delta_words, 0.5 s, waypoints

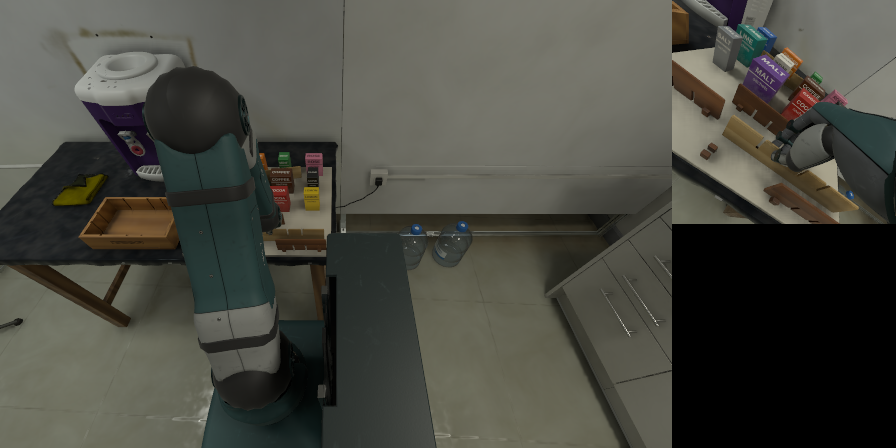R -201 705 528, -11 99 0, 0 0 100, 0, tips 15 40 124, 24 54 125, 7 54 125. Base. Head -90 52. Camera 1533, 0 79 61, 100 0 0

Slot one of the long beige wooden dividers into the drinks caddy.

R up 35 tipaway 0t502515494i498493498m499492496 B500500501 E501500
